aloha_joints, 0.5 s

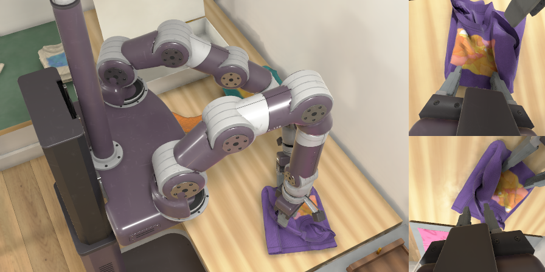R joints 12 42 22 117 -108 -2 -15, 351 -244 85, -1 3 -100, 93 36 0, 32. L joints -29 66 39 39 50 44 -122, 439 -152 27, -19 -50 -84, -94 35 0, 69. Torso joints 779. Base. Camera -164 -778 1313, 28 57 -78, 90 -44 0
[-0.498, 1.146, 0.682, 0.680, 0.880, 0.761, -2.121, 0.73, 0.208, 0.732, 0.380, 2.035, -1.886, -0.030, -0.262, 0.34, 0.779, 0.000, 0.000, 0.000]

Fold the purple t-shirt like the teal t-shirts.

[-0.498, 1.150, 0.680, 0.677, 0.880, 0.762, -2.121, 0.73, 0.201, 0.718, 0.498, 1.932, -1.907, -0.003, -0.299, 0.37, 0.779, 0.000, 0.000, 0.000]
